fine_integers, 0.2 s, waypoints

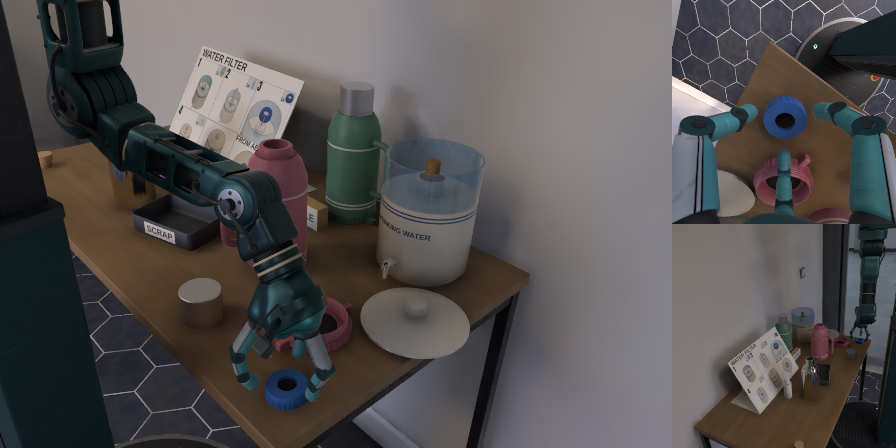R 93 -291 37, 0 0 -100, 13 99 0, 76, tips 0 -44 152, 41 24 152, -41 24 153. Base. Camera -331 -646 571, 72 49 -48, 58 -81 4
9342,-29100,3729,-2080,-31346,57,7583,0,-4413,15216,4095,2364,15234,-4090,2361,15252,0,0,0

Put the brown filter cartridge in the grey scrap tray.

11091,-29018,8675,-1510,-31379,61,7256,0,-4431,15217,3925,2260,15203,-3866,2284,15234,-9,0,1
